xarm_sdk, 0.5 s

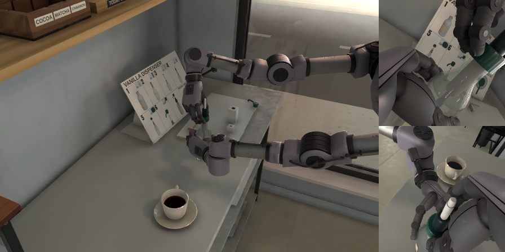R 648 -199 989, -36 -1 -93, 36 92 -15, 42, tips 15 18 124, 23 76 126, 5 75 126, -11 40 66, -27 38 59. L 647 -201 895, -27 -93 -26, -96 28 0, 57, tips 15 -10 124, 24 -82 126, 5 -83 126, -14 -84 122, -34 -77 109. Base. Camera 694 895 1694, 1 -82 -57, -100 -1 0
right.set_servo_cartesian([648.4, -198.8, 989.0, -170.9, -19.4, 155.7])
right.set_gripper_position(374)
right.move_thumb(14.7, 18.1, 124.4)
right.move_index(23.1, 75.6, 125.6)
right.move_middle(5.0, 75.1, 125.6)
right.move_ring(-11.3, 40.0, 65.6)
right.move_little(-27.1, 37.9, 59.3)
left.set_servo_cartesian([647.4, -201.3, 895.1, -179.4, -75.1, -107.1])
left.set_gripper_position(505)
left.move_thumb(15.4, -10.4, 124.3)
left.move_index(23.6, -81.6, 125.7)
left.move_middle(5.0, -83.1, 125.7)
left.move_ring(-14.1, -84.0, 121.6)
left.move_little(-34.5, -77.5, 109.5)
base.move(0.0, 0.0, 0.0)

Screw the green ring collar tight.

right.set_servo_cartesian([648.6, -198.7, 988.8, -170.8, -19.4, 155.4])
right.set_gripper_position(265)
right.move_thumb(14.7, 21.9, 124.5)
right.move_index(21.8, 67.3, 125.6)
right.move_middle(5.0, 66.9, 125.7)
right.move_ring(-11.5, 39.9, 65.5)
right.move_little(-27.2, 37.7, 59.1)
left.set_servo_cartesian([647.4, -201.2, 895.0, -180.0, -75.1, -106.5])
left.set_gripper_position(376)
left.move_thumb(18.2, -41.7, 118.3)
left.move_index(21.7, -64.2, 123.3)
left.move_middle(5.0, -71.6, 123.5)
left.move_ring(-15.1, -80.3, 121.3)
left.move_little(-34.4, -76.2, 109.6)
base.move(0.2, 0.2, 0.0)
